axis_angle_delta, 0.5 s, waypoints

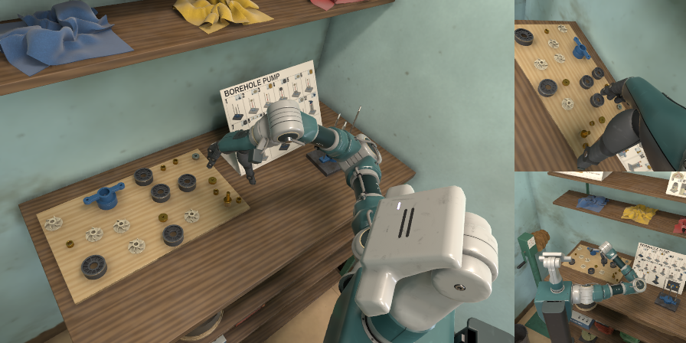R 445 -274 255, 0 0 -100, 100 0 0, 96, tips 15 -12 123, 21 106 124, 4 106 125, -13 107 122, -28 104 102. Base. Camera 208 268 886, 21 -66 -72, -90 -41 12

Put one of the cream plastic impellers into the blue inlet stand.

position: 0.0 0.0 0.0; rotation: -0.32 -0.95 0.02 0.1
base: 1.8 7.7 12.1
